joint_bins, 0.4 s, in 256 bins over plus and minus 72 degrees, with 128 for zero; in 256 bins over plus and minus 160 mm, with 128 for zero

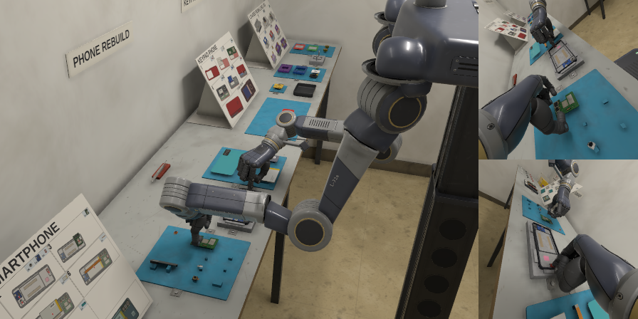R joints 7 0 3 85 59 -73 -85, 428 -90 34, 17 33 -93, 43 82 37, 0, tips 21 44 80, 17 48 125, 6 43 74, -10 41 66, -22 39 60. L joints 30 31 -30 63 54 -91 -92, 483 176 37, 0 -4 -100, -1 100 -4, 24, tips 17 -20 106, 17 -74 108, 7 -44 74, -10 -40 66, -21 -39 60. Torso joints 689. Base. Camera 120 1131 849, 24 -84 -49, -96 -28 2

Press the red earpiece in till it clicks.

128 128 128 136 126 123 136 0 128 128 128 128 128 127 128 128 128 128 128 128 128 128 128 128 128 128 128 128 128 128 65 128 128 128 128 128 128 128 128 128 128 128 128 128 128 128 128 128 128 128
